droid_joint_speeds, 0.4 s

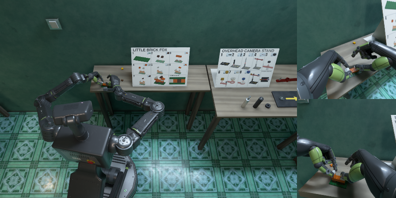R joints 82 29 -94 105 4 -42 123, 568 65 835, 34 69 -64, 88 0 47, 15, tips 15 26 125, 15 69 125, 6 44 74, -10 40 66, -22 39 60. L joints 62 43 -51 107 57 -67 65, 550 108 827, 5 -51 -86, -100 -3 -4, 4, tips 17 -33 124, 16 -59 125, 7 -45 63, -10 -43 56, -22 -42 51. Torso joints 221. Base. Camera -354 -431 2108, 54 10 -84, 19 -98 0

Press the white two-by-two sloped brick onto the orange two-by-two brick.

[0.00, 0.00, 0.00, 0.00, 0.01, 0.00, 0.00, 0.76, 0.000, 0.000, 0.000, 0.000, 0.000, 0.000, 0.000, 0.000, 0.000, 0.000, 0.000, 0.000, 0.000, 0.000, 0.000, 0.00, -0.01, 0.00, -0.01, 0.00, 0.00, -0.01, 0.99, 0.000, 0.000, 0.000, 0.000, 0.000, 0.000, 0.000, 0.000, 0.000, 0.000, 0.000, 0.000, 0.000, 0.000, 0.000, 0.000, 0.000, 0.000, 0.000]
